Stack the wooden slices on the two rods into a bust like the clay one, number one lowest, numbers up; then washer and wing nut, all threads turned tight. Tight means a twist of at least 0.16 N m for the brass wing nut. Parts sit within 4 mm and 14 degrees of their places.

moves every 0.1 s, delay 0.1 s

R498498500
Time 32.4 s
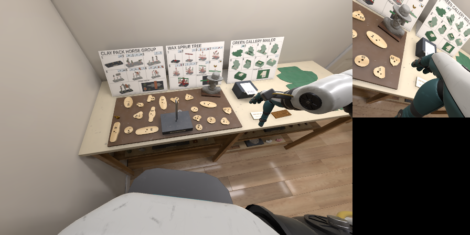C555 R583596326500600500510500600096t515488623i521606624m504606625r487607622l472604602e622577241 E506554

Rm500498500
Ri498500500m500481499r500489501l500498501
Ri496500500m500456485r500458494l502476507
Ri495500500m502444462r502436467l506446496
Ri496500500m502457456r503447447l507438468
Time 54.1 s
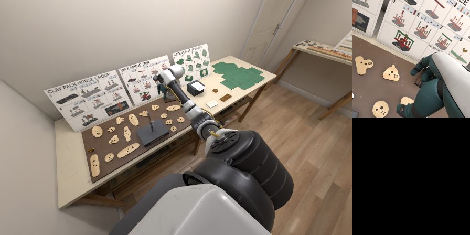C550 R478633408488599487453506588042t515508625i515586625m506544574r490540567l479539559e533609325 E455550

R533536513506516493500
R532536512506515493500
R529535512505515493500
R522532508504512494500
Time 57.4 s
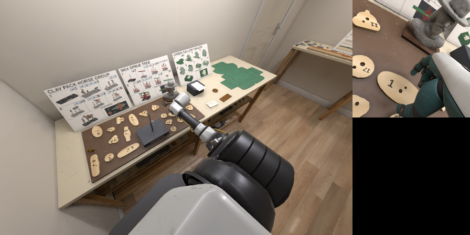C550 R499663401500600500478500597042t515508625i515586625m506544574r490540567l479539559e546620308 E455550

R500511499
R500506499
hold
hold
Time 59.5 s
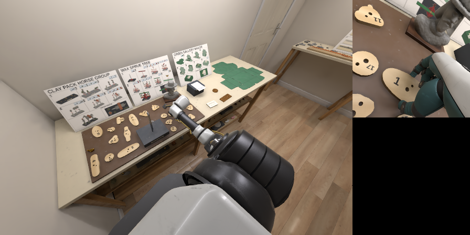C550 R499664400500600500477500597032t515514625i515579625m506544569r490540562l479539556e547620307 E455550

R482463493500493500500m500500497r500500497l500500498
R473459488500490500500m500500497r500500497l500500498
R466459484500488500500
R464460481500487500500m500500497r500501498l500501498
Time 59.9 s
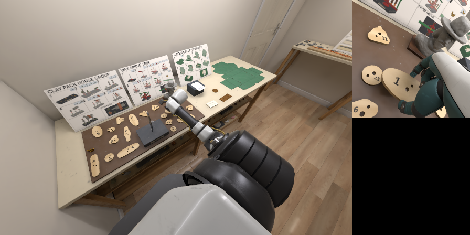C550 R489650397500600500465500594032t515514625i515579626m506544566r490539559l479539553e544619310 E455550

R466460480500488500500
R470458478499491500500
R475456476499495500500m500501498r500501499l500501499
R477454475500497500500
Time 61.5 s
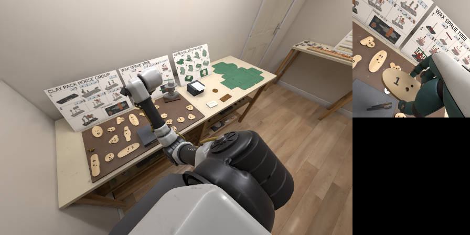C550 R458609366500600500443500582032t515514625i515579626m506545562r490543556l478542550e501620303 E455550

R499498498500499500500
R499498499
R501498503
R502499507
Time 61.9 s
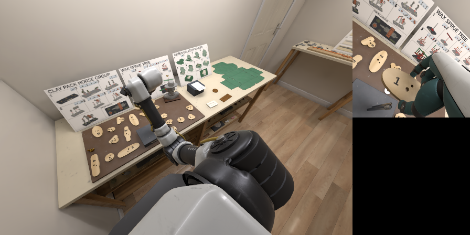C550 R458609367500600500442500581032t515514625i515579626m506545562r490543556l478542550e501620304 E455550

R501498507
hold
hold
hold
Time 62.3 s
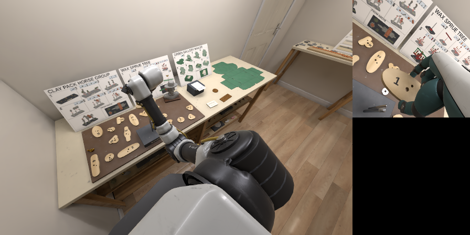C550 R458609369500600500442500582032t515514625i515579626m506545562r490543556l478542550e503619306 E455550

hold
hold
R500499498
R500499497
hold
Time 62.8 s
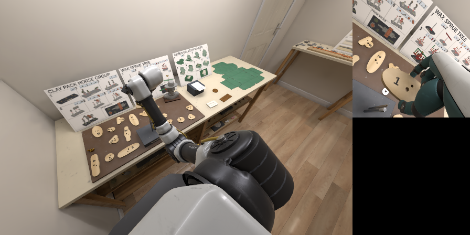C550 R458609368500600500442500581032t515514625i515579626m506545562r490543556l478542550e503619306 E455550

hold
hold
R502498491
R503499483
R505499477
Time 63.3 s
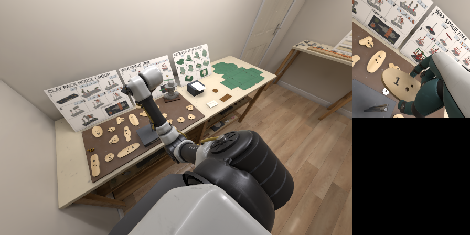C550 R459609366500600500442500581032t515514625i515579626m506545562r490543556l478542550e502620303 E455550

R505500476
R504502478500499499500
R503504482
R502504490
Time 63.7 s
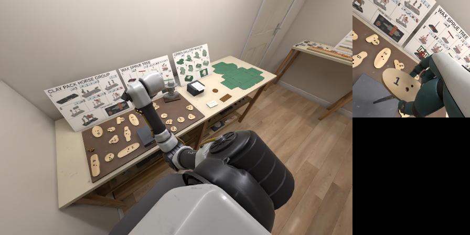C550 R461610358500600500441500581032t515514625i515579626m506545562r490543556l478542550e500623296 E455550

R501504495
R500502499
R499502499
R499502499
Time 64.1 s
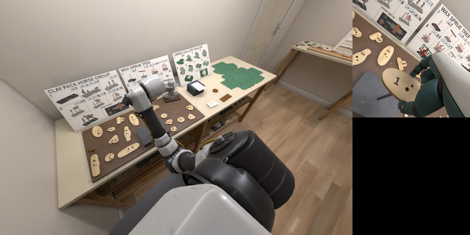C550 R461612357500600500441500581032t515514625i515579626m506545562r490543556l478542550e501624295 E455550

R499502498
hold
hold
hold
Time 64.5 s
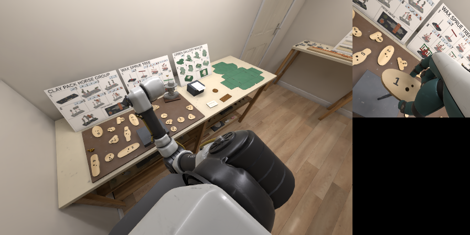C550 R461613357500600500441500581032t515515625i515579626m506545562r490543556l478542550e501624294 E455550

R501501499497500504500t501510499i501490499
R501504500495501507500t500508499i500491499
R502505501494501509500t501507499i501492499m500500501r500500501l500500501
R501504500494501510500t501506499i501493499m500500502r500499501
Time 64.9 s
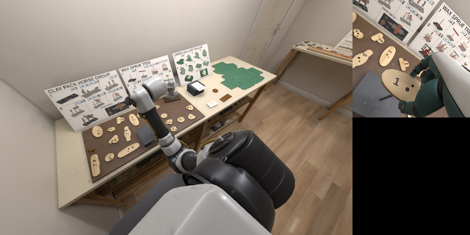C550 R461614357494600496442500581033t515514625i515579626m506545562r490543556l478542550e509625298 E455550

R502503500492500512500i501494499r500499502l501499502
R502502501490500515500t500506500i500495500m500500502r500499502
R503501501488500517500m500499502l501499502
R503501500487500518500t500505500r500500502
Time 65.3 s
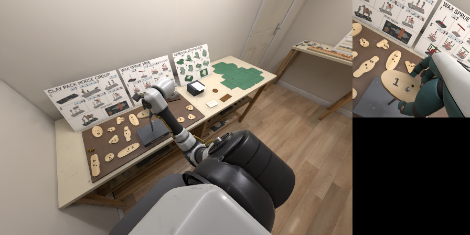C550 R461616357478596484442500582033t515514624i515580625m506545565r490542558l479541552e534623306 E455550

R502501500487500518500m500500502
R501501499489500516500l500500501
R499499498497500505500r500499501
R497498498505500494500
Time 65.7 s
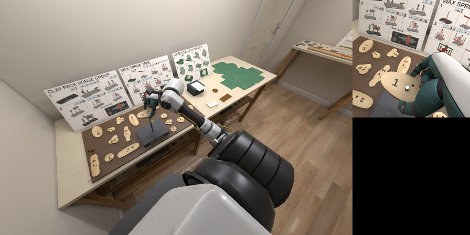C550 R462617357458586470442500581033t515514625i515580626m506544567r490542559l479541554e555614312 E455550

R496499497506500492500m500499501
R497502498
R499504499i501494499
R501505500499500501500
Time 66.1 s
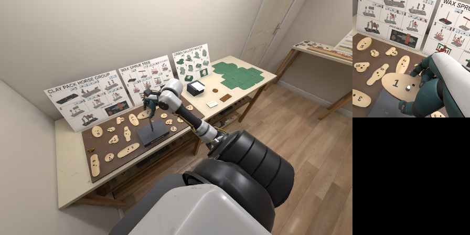C550 R462617357465590474442500581033t514514625i515580626m506544568r490541560l478541554e548619310 E455550

R501505500499500503500
R500505499499500503500
hold
R499500499
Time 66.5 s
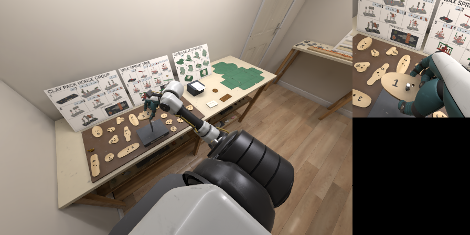C550 R461620357462588473442500581033t515514625i515580625m506543568r490541560l478541554e551618309 E455550

hold
hold
hold
hold
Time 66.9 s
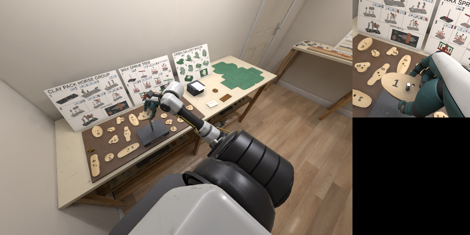C550 R461620357462588473442500581033t515514625i515580625m506543568r490541560l478541554e552618309 E455550

R499499499
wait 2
R498510499t501508499i500491499
R498522499t501512499i501488499m500501498r500501498l500500499
R499532499t501512498i501487499m500500497l500501498
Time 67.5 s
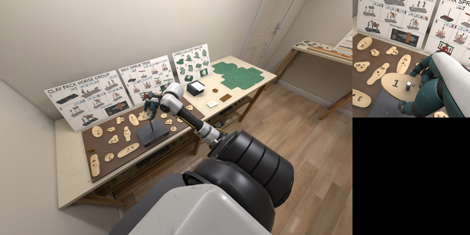C550 R461624357462588473442500581032t515514625i515580625m506544568r490541560l478541554e551620306 E455550

R499534499r500501497
R499536499t501512498m500500497l500501498
R499535499r499501498
R500536499
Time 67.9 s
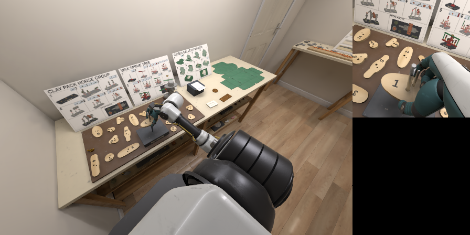C550 R461639357462588473442500581032t515515624i515579625m506544564r490542557l478542551e549624298 E455550

R500536499
R499534499
R499531499
R499525499
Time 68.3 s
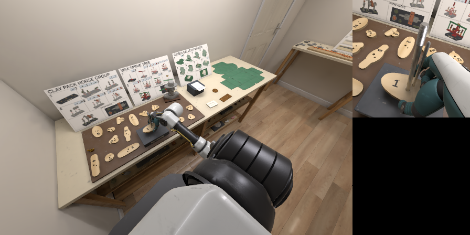C550 R461653357462588473442500581032t515515624i515579625m506544563r489543556l478542551e547627292 E455550

R500518499t501509499i501491499m500501499
R500508499t500503500i500497500m500501500
Rt500499500i500501500m500499500
R499501499t500497500i500503500m500499501
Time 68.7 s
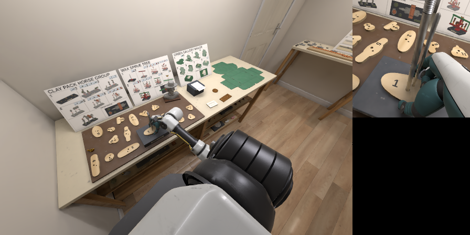C550 R461658357462588473442500581033t516514624i515580625m506545563r489543556l478542551e547628291 E455550

Rt500495500i500505500
hold
Rt499495500i500504500
Rt499495500i500505500
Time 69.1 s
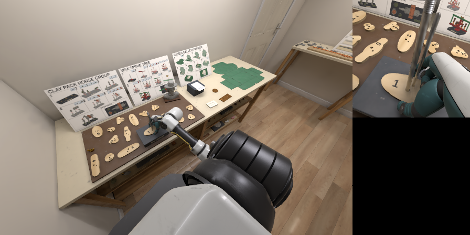C550 R461658357462588473442499581036t516512624i515582625m506544564r489543556l478542551e546628291 E455550

Rt499494500
Rt498494500i499503500
Rt498494500i499502500
Rt498494500
hold
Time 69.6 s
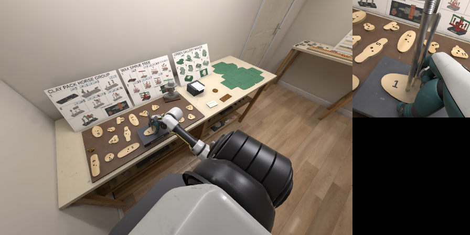C550 R461658357462588473442499581040t516509624i515586625m506544564r489543556l478542551e546628291 E455550

Rt498495500
hold
Ri500501500
R503497501t499503500i500498500m500500510r501497509l501497508
R508491505t499508500i500493500m500500509r501498508l501497507
R514483512500503500500t500514500i501488500m500500504r500499503l501499503
R518478519500507499500t500499500i500501500m500500504r500500502l500500502
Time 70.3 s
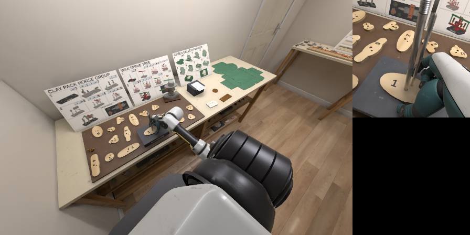C550 R463656359462588473442500582036t515512624i515582626m506544572r490540564l479539558e551626294 E455550

R517477522501512498500i500505500r500500502l500500502
R511479521502516498500m500500503r500500502l500500502
R504486514501513498500r500500502l500500502
R500493505
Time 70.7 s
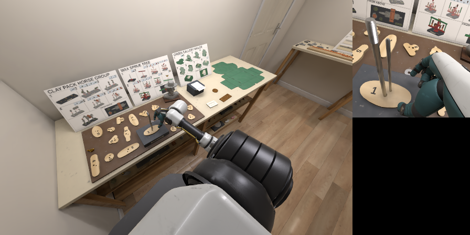C550 R469648368460590481457500590039t515510624i515584626m506543574r490541565l478539559e554623298 E455550

hold
hold
R500495504500504499500
R501490509501509499500
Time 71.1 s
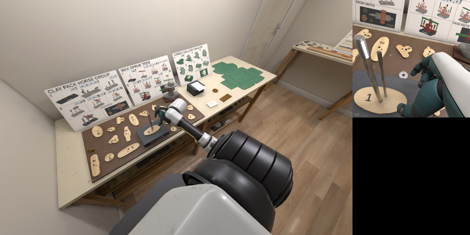C550 R469647368460590482460500591040t515509624i515585626m506543574r490540566l478539560e554623298 E455550

R500487511501511499500
R500488511501511498500
R498486513501514497500
R497485516501517497500
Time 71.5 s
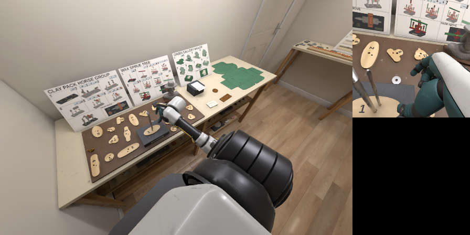C550 R470643373460591489474500597040t515509624i515585626m506543574r490540566l478539560e547625299 E455550

R495483518501519497500
R494484519501519496500
R491485519500519495500
R489487519500519495500
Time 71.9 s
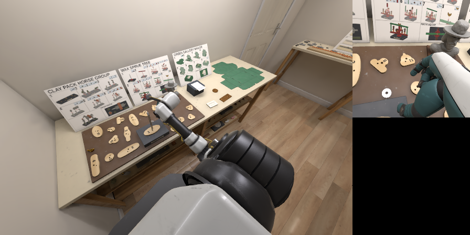C550 R468637381462593500499500600040t515509624i515585626m506543574r490540566l478539560e531627300 E455550

R484490519500519494500
R480493519499518494500
R473498517499518493500
R468503513499518493500
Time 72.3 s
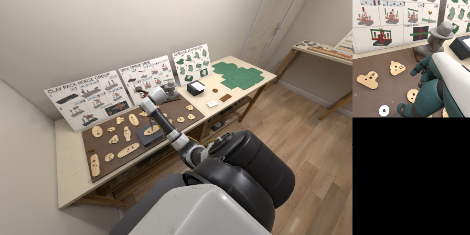C550 R462634390470595507525501597040t515509624i515585626m506543574r490540566l478539560e508623303 E455550

R465510505498518493500
R466514498498518494500
R472517489498518495500
R478518483499519497500
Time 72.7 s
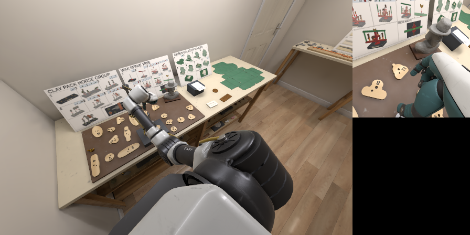C550 R450639392481598510548500588040t515509624i515585626m506543574r490540566l478539560e490615301 E455550

R484519479499519498500
R488519477499519499500
R491520475499519499500
R493520475500518499500
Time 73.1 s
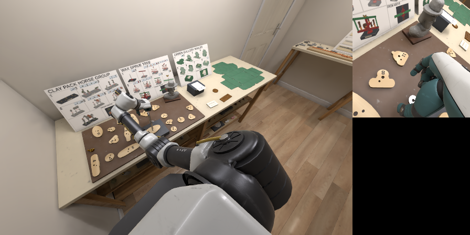C550 R444647384487598512570500572040t515509624i515585626m506543574r490540566l478539560e482612297 E455550

R496519480500514499500
R498517485500510500500
R499510492500505500500
R500503496
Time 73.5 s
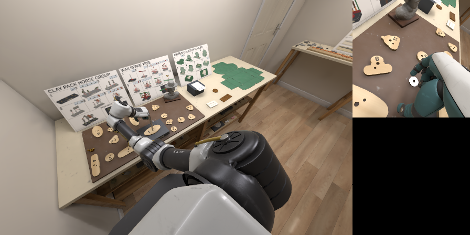C550 R442655377490598515581500558040t515509624i515585626m506543574r490540566l478539560e480612295 E455550

hold
hold
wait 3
R501498499
hold
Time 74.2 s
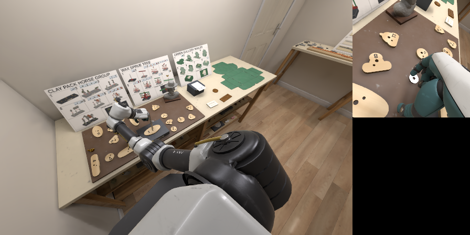C550 R442656377490598514582500558040t515509624i515585626m506543574r490540566l478539560e480612295 E455550

hold
R500498498
hold
B503501500
B511505501
B522511501
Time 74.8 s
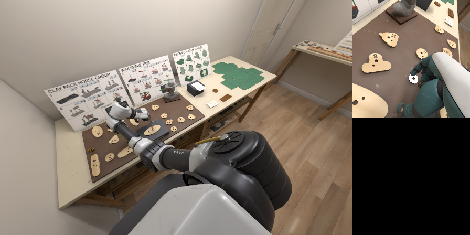C550 R442656377490598514582500558040t515509624i515585626m506543574r490540566l478539560e478612296 E455550

B530515502
B533516502
B531514502
B522510501
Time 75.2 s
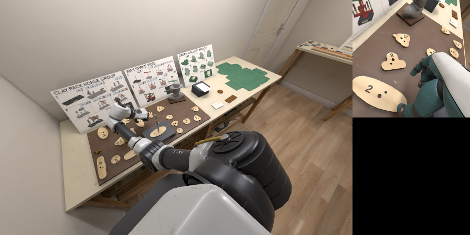C550 R442656377490598514582500558040t515509624i515585626m506543574r490540566l478539560e479612295 E455550

B510505500
hold
hold
hold
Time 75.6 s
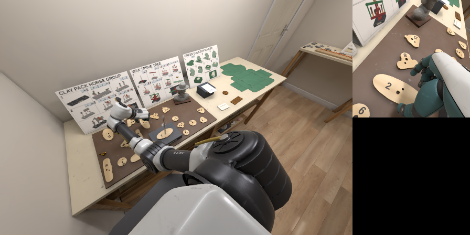C550 R444655376490598515582500558040t515509624i515585626m506543574r490540566l478539560e481613294 E455550

hold
hold
hold
hold
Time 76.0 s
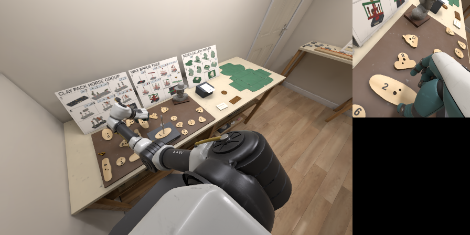C550 R442656377490598514582500558040t515509624i515585626m506543574r490540566l478539560e480612295 E455550

hold
hold
hold
R497509503
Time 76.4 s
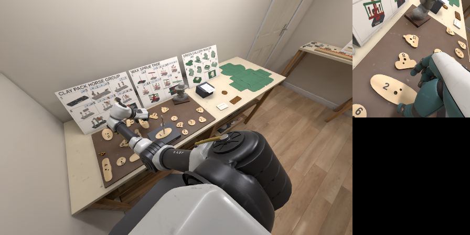C550 R442656377490598514582500558040t515509624i515585626m506543574r490540566l478539560e480612295 E455550

R494519507
R496522506
R498518502
R500514499
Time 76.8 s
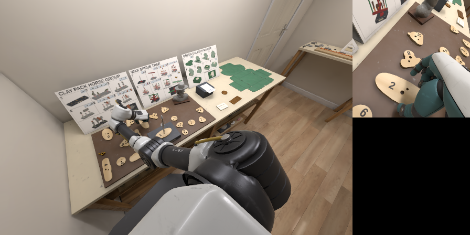C550 R441662379490599514582500558040t515509624i515585626m506543574r490540566l478539560e479609298 E455550

R500511499
R501506499
R500502499
hold
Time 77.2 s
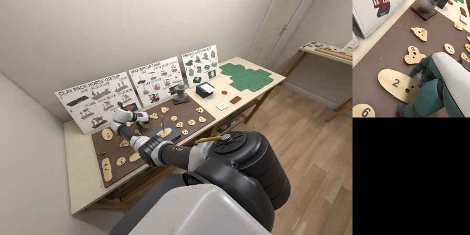C550 R441667380490598515582500558040t515509624i515585626m506543574r490540566l478539560e478609299 E455550

hold
hold
Rt501506500i500496500
hold
hold
